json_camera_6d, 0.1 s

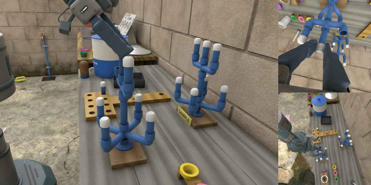R -32 -104 500, 64 69 33, -5 -40 92, 22. Camera 401, 2 -92 -40
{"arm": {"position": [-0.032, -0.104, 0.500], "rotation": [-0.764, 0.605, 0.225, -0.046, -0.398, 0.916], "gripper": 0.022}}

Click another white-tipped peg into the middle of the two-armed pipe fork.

{"arm": {"position": [-0.033, -0.095, 0.504], "rotation": [-0.763, 0.606, 0.224, -0.046, -0.397, 0.916], "gripper": 0.000}}
